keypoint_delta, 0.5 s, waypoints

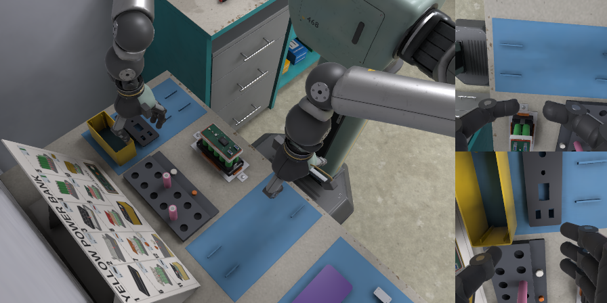R -166 868 589, 1 100 0, 73 -1 69, 65, tips 0 -42 145, 23 40 147, 0 40 146, -23 40 146. L 174 811 413, 0 100 0, -73 1 -69, 22, tips 0 21 129, 23 -103 129, 0 -19 131, -23 -103 129. Base. Camera 968, 5 85 52, 100 -6 0

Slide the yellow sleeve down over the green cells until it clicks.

R420507506495499497500500504t500500500i500500500m500500500r500500500 L500500500503500503496500497t500501500i500500500m500500499r500500500
